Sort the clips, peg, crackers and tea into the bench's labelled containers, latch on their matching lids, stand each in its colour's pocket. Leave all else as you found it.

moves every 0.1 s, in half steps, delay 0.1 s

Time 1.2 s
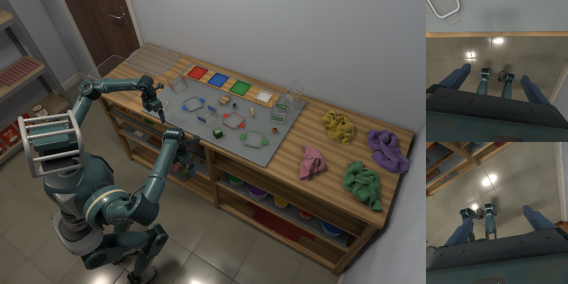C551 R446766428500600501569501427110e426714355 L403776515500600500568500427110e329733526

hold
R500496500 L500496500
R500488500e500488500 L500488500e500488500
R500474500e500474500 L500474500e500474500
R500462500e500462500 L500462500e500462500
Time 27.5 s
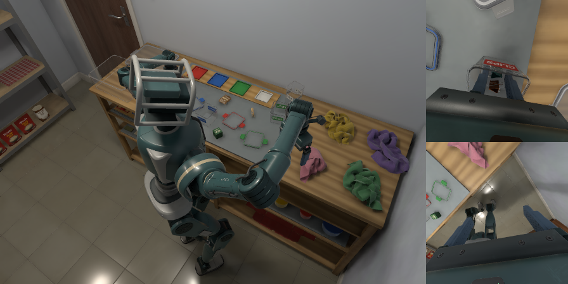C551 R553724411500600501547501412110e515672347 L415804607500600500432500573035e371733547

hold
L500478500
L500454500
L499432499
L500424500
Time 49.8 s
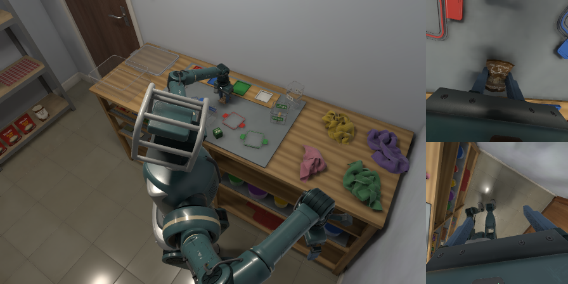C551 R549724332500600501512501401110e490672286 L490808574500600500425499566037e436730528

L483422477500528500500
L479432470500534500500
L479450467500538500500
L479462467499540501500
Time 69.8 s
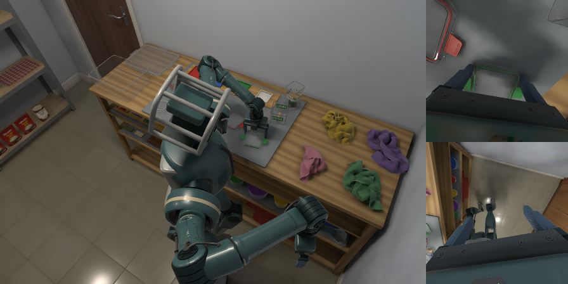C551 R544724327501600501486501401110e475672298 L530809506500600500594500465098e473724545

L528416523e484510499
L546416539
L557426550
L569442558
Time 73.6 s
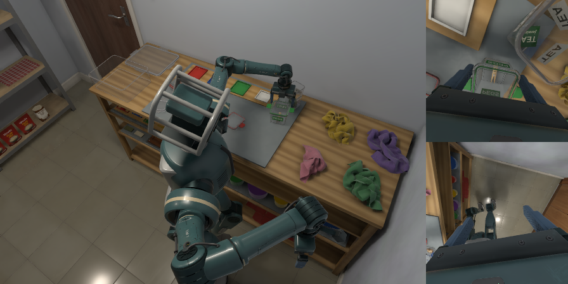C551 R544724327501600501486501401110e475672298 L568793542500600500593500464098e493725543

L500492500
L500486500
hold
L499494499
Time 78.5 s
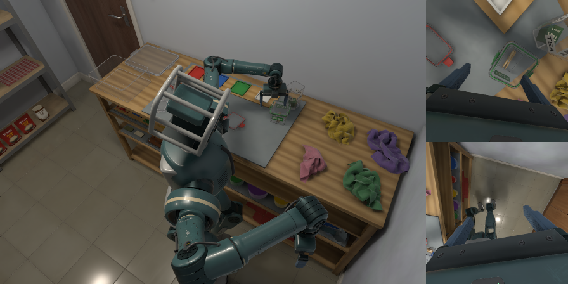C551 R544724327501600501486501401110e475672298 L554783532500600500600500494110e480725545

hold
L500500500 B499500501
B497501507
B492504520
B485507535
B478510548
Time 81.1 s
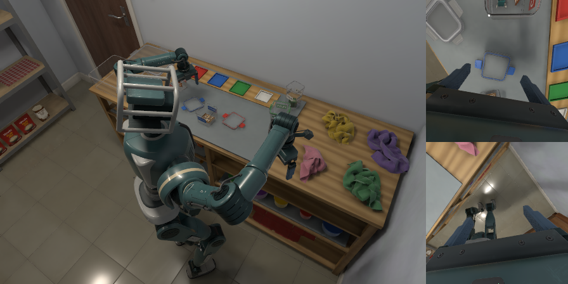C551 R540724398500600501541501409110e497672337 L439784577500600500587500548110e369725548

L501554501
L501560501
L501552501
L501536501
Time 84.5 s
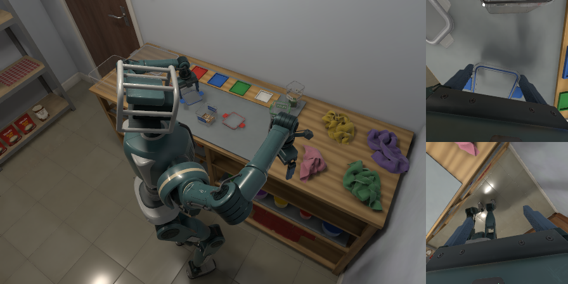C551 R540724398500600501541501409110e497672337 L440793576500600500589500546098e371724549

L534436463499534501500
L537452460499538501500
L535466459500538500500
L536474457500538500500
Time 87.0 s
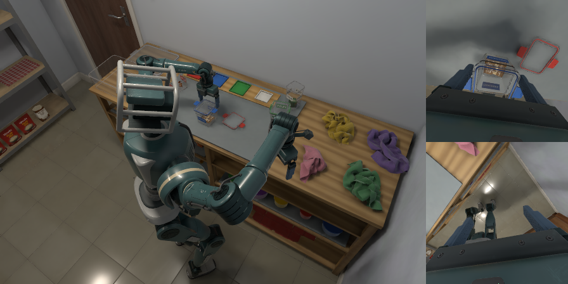C551 R540724398500600501541501409110e497672337 L470788545501600493581496442098e395726558

L501516501499500499500
L500510500
L500506500
L500502497
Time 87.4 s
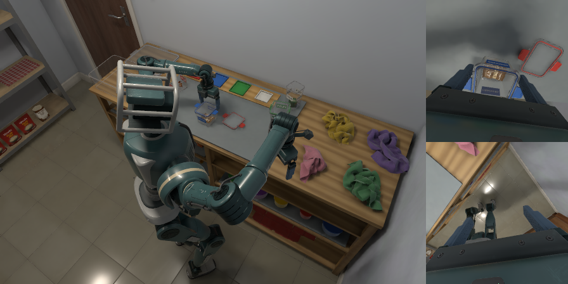C551 R540724398500600501541501409110e497672337 L471792546501600492581494442098e395727558

L501502493
L501502493
L501502493
L501504493504500501500
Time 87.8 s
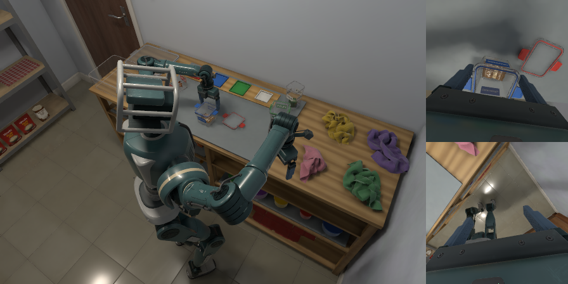C551 R540724398500600501541501409110e497672337 L471792545501600492581495442098e396727558

L501506496509500502500
L500506497510500501500
L500506500508500500500
L500508500
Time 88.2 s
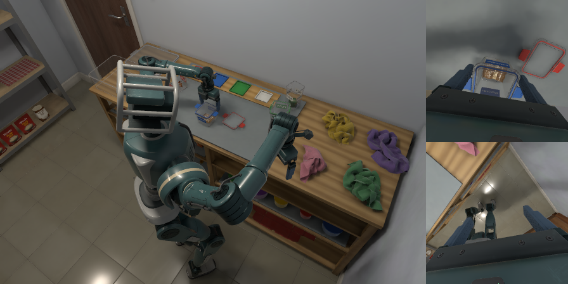C551 R540724398500600501541501409110e497672337 L471793545500600498581499441098e397727558

L500512503503500500500
L499512501501500501500
hold
hold
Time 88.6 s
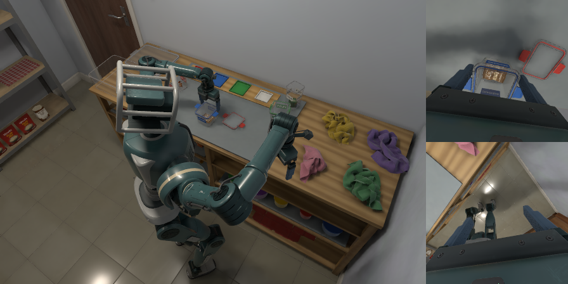C551 R540724398500600501541501409110e497672337 L471793545500600500581500441098e397727558

L499504501
L499496501
L499490501
L500484500
hold
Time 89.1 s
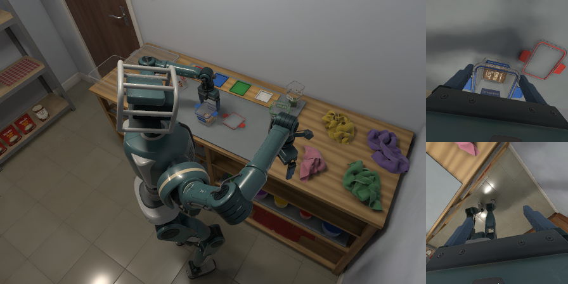C551 R540724398500600501541501409110e497673337 L471792545499600500581501441098e397727558

hold
hold
L500506500
L500514500499500499512
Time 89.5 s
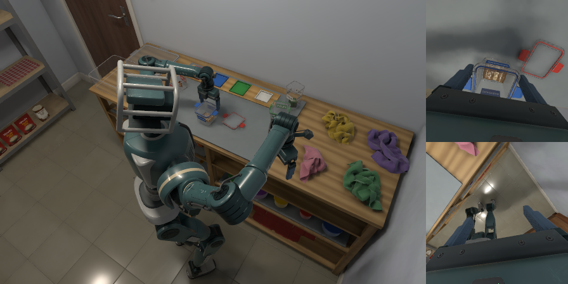C551 R540724398500600501541501409110e497672337 L471791545499600500581501441098e397727558

hold
L500504500500500500500
hold
L500498500
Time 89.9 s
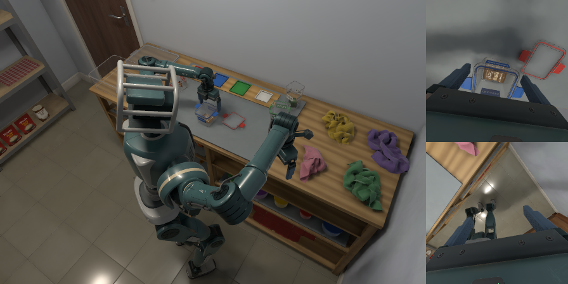C551 R540724398500600501541501409110e497672337 L471792545500600500581500441110e397728558

L500486500
L499476499
L491478486
L480488474
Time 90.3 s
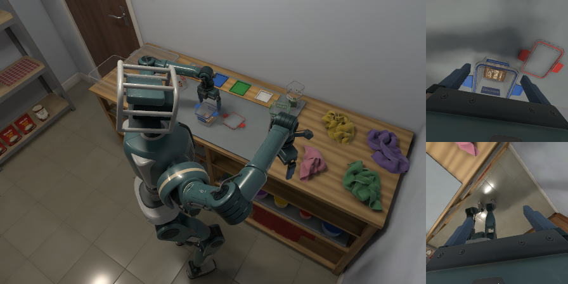C551 R540724398500600501541501409110e497672337 L471790545500600500581500441110e397727558

L476500467501500501500
L477510468503500503500
L486520479502500504500
L494524492502500504500
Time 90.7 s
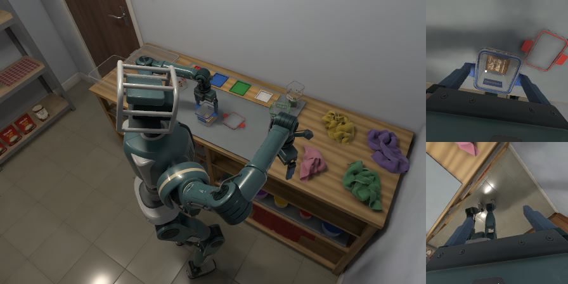C551 R540724398500600501541501409110e497672337 L466789539499600501581502441110e394727558

L499526499
L499530501500500503460
L499526501500500500460
L499526501497500497490
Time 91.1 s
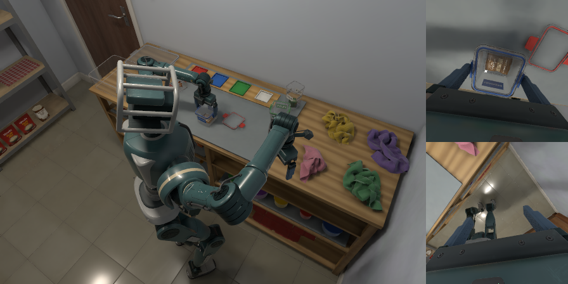C551 R540724398500600501541501409110e497672337 L466793538497600502581504441110e395728558

L503532500493500490490
L504538498488500486490
L504540498488500486490
L504540498
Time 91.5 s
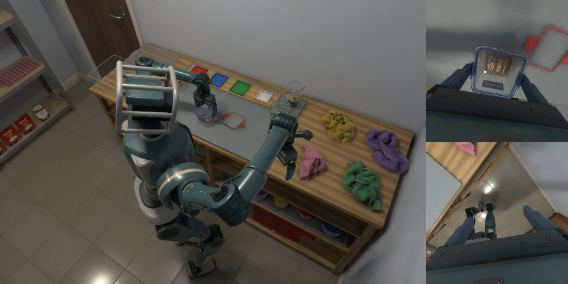C551 R539724398500600501541501409110e497672337 L465794538501600500581500441106e393728558

L501532499497500500500
L500524500500500506500
L499524501
L499522501502500504500
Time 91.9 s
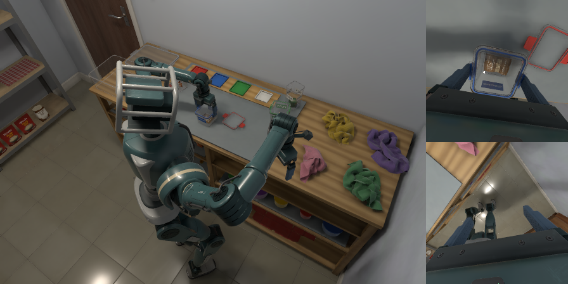C551 R539724398500600501541501409110e497673337 L466794538502600500581498441105e393728558

hold
hold
L499524501500500506510
hold
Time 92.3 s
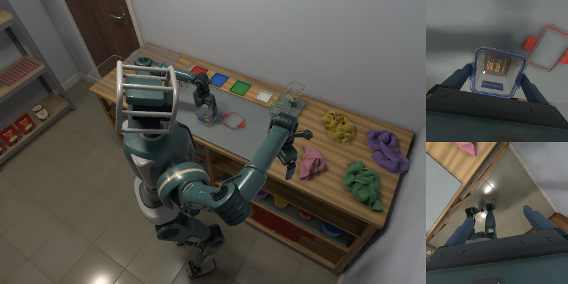C551 R539724398500600501541501409110e497672337 L466794538502600500581498441105e393728558

hold
hold
L500490500
L501462501
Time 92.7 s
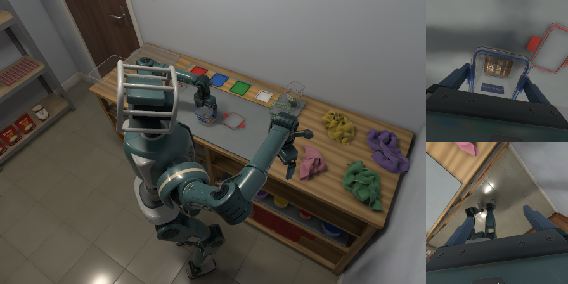C551 R540724398500600501541501409110e497673337 L465797538500600500581500441110e394729558

L507432501
L535428500500504500500
L571442500500506500500e570488513
L598468503500508500500e598490511
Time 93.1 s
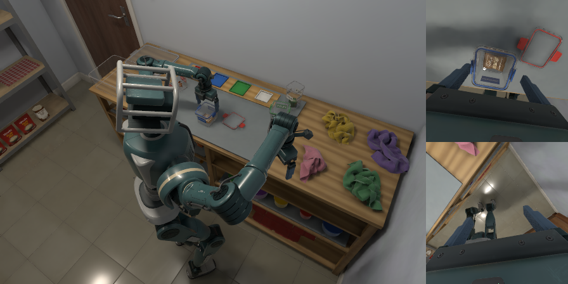C551 R540724398500600501541501409110e497672337 L470785538500600500580500440110e396727558

L611492504500508500500e609496505
L610516501500508500500e609504497
L608530501501510499500
L595552503501508499500
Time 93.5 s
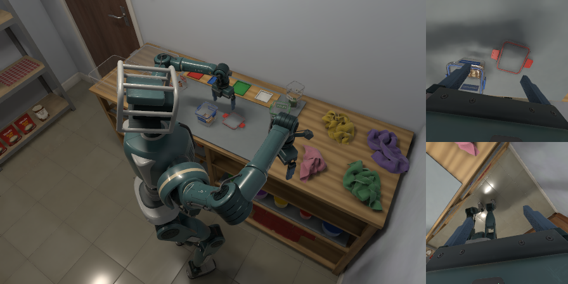C551 R540724398500600501541501409110e497673337 L493784538500600500576500435110e418726559

L578566504500506500500
L550564502
L523552502501502499500
L504530501
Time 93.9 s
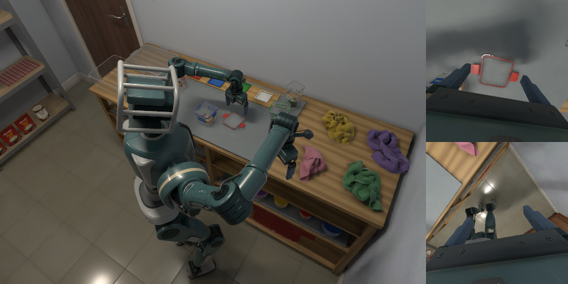C551 R540724398500600501541501409110e497672337 L507796538499600500574500432110e434730555

hold
L500502500
hold
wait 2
L500522500
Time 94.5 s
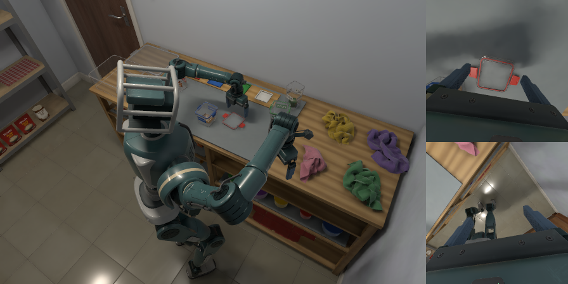C551 R540724398500600501541501409110e497672337 L508798538500600500573500432110e435732555

L500542500
L500548500
L500540503499498499500
L500534500
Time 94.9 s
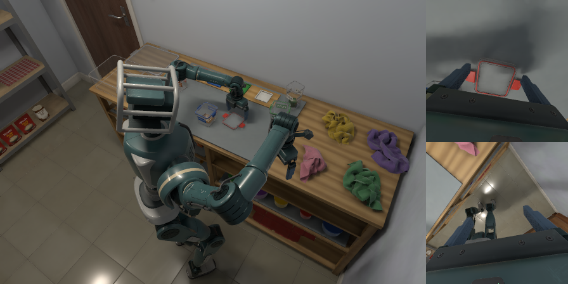C551 R540724398500600501541501409110e497672337 L508805538500600500573500432110e435735554

L500526500
L500514500
hold
hold
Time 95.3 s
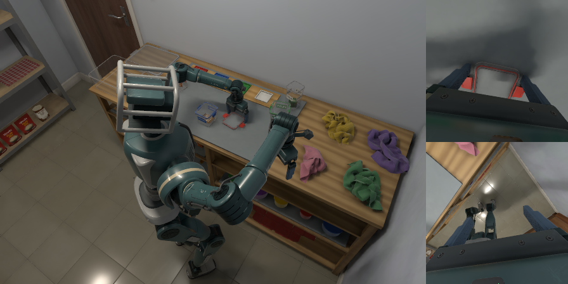C551 R540724398500600501541501409110e497672337 L508810538500600499574499433110e436737554

L500500500500500500460
L500500500500500500460
L500500500500500500460
L500500500500500500460
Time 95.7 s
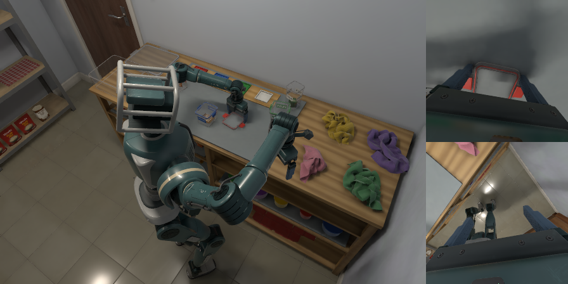C551 R540724398500600501541501409110e497672337 L508811538500600499574499433099e436737554

L500500500500500500490
L500500500500500500490
L500500500500500500490
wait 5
L500476500
L499448501
L499416501
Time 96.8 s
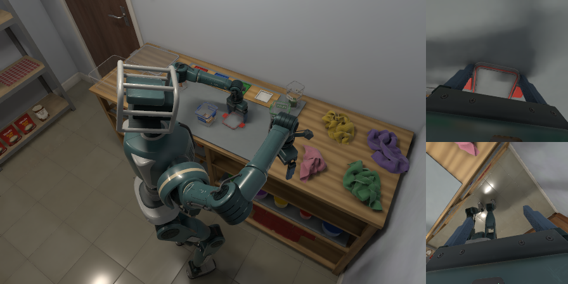C551 R540724398500600501541501409110e497673337 L508809538500600499574499433098e435737554

L497400500500498500500
L489396509500488500500
L475404518501478501500
L464426524500468500500
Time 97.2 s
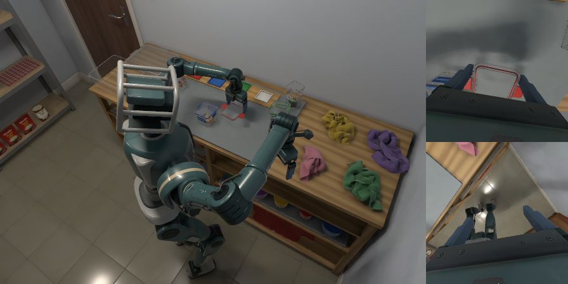C551 R540724398500600501541501409110e497672337 L507790539501600500576499435098e432729556

L460448529500464500500e457476512
L456466530499462501500e455482508
L457474532499460501500
L457480529499460501500
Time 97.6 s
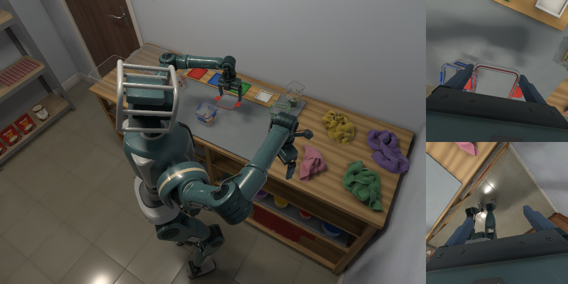C551 R540724398500600501541501409110e497672337 L498777545501600500590499456098e424724558

L459482530500460500500
L459486530500462500500
L457488532500462500500
L456490530500462500500
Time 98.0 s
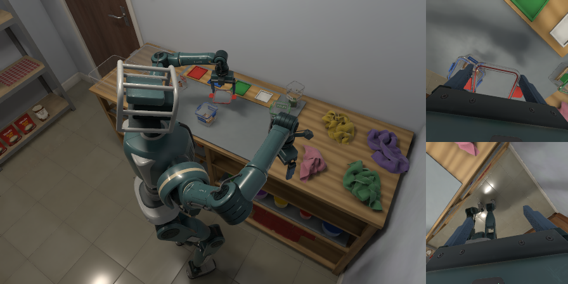C551 R540724398500600501541501409110e497672337 L490773552501600500599499484098e414723559

L457492529500460500500
L459494530500460500500
L459496530499462501500
L457496532499462501500
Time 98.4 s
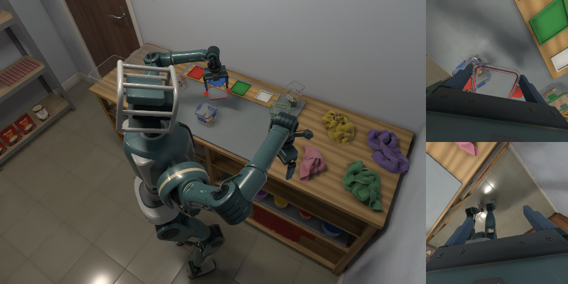C551 R540724398500600501541501409110e497672337 L481771558501600500599499513098e405723559

L456498530500460500500
L456498530500460500500
L459498530501462501500
L459500530501462501500
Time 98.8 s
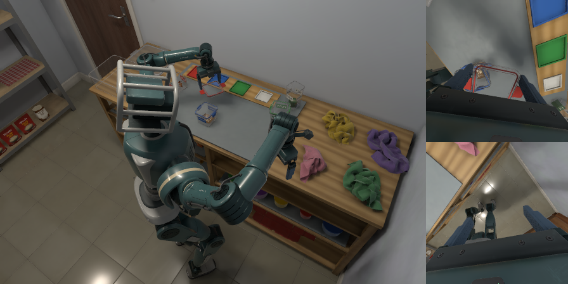C551 R540724398500600501541501409110e497672337 L472771565501600500591500541098e396724558

L459500530500460500500
L457500532500460500500
L457502532500462500500
L457504529500462500500
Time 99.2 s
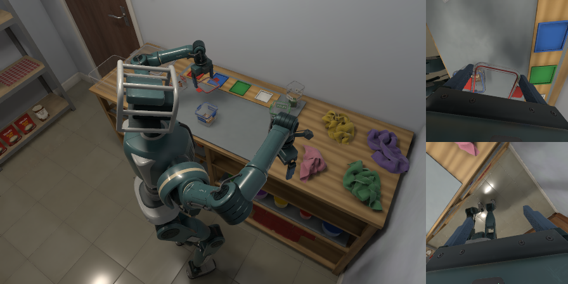C551 R540724398500600501541501409110e497672337 L463771572500600500575500566098e389724557

L457504529500460500500
L457502532500460500500
L457504532500462500500
L459504530500462500500
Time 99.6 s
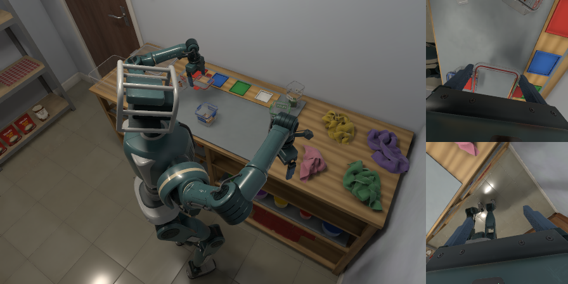C551 R540724398500600501541501409110e497672337 L454771578500600500554500584098e382724555

L459506530500460500500
L457506532500460500500
L456506530500462500500
L457506529500462500500
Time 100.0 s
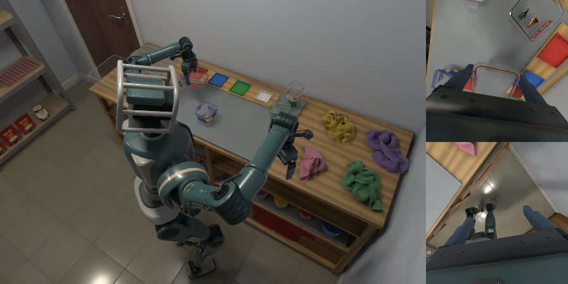C551 R540724398500600501541501409110e497672337 L445773585500600500527500596098e377724552

L457508529500460500500e480506492
L459508530500460500500e483506492
L459508530500462500500e483504492
L459510530500462500500e484500494
